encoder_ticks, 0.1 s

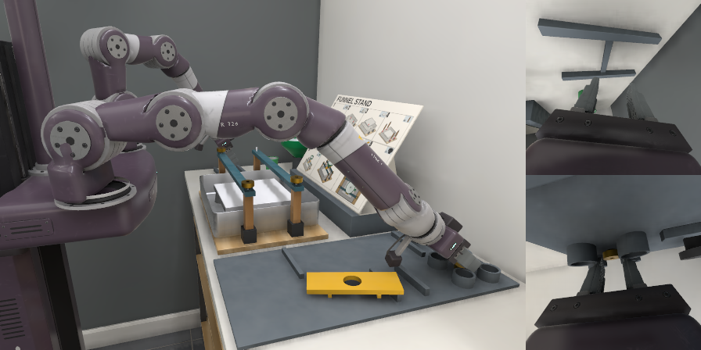R joints 15 81 -8 62 -64 -12 55, 751 -328 35, 78 -1 -63, 2 100 0, 34. L joints 40 -3 82 65 -117 -1 81, 425 490 79, 45 36 -81, -16 93 33, 50. Torso joints 704. Base. Camera 192 -804 406, 26 92 -30, 96 -27 -1
2217,2969,1962,2751,1321,1910,2670,34,2502,2019,2979,2786,720,2039,2973,50,704,0,0,2048

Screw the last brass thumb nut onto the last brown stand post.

2218,2968,1962,2752,1318,1910,2673,0,2502,2020,2977,2787,720,2040,2973,50,704,0,0,2048
